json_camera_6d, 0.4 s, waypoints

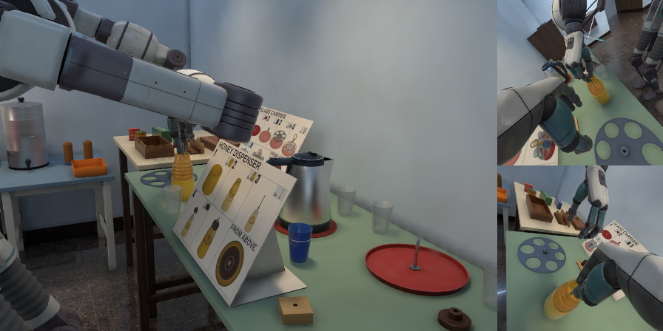R -229 -63 1498, -1 95 32, 35 -30 89, 0, tips 22 45 152, 25 72 154, 9 54 86. L -255 -159 1669, -1 96 27, -51 -24 83, 74, tips 21 -11 153, 30 -105 155, 5 -106 155. Base. Camera 534, 2 -96 -27
{"right": {"position": [-0.229, -0.063, 1.498], "rotation": [-0.937, -0.117, 0.330, 0.350, -0.298, 0.888], "gripper": 0.000, "thumb": [0.022, 0.045, 0.152], "index": [0.025, 0.072, 0.154], "middle": [0.009, 0.054, 0.086]}, "left": {"position": [-0.255, -0.159, 1.669], "rotation": [-0.860, 0.130, -0.494, -0.511, -0.241, 0.825], "gripper": 0.074, "thumb": [0.021, -0.011, 0.153], "index": [0.030, -0.105, 0.155], "middle": [0.005, -0.106, 0.155]}, "base": [0.000, 0.000, 0.000]}

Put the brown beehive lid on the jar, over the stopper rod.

{"right": {"position": [-0.229, -0.071, 1.495], "rotation": [-0.937, -0.118, 0.330, 0.350, -0.298, 0.888], "gripper": 0.009, "thumb": [0.021, 0.036, 0.153], "index": [0.023, 0.081, 0.155], "middle": [0.009, 0.054, 0.090]}, "left": {"position": [-0.255, -0.159, 1.669], "rotation": [-0.860, 0.130, -0.494, -0.511, -0.241, 0.825], "gripper": 0.074, "thumb": [0.021, -0.011, 0.153], "index": [0.030, -0.105, 0.155], "middle": [0.005, -0.106, 0.155]}, "base": [0.000, 0.000, 0.000]}
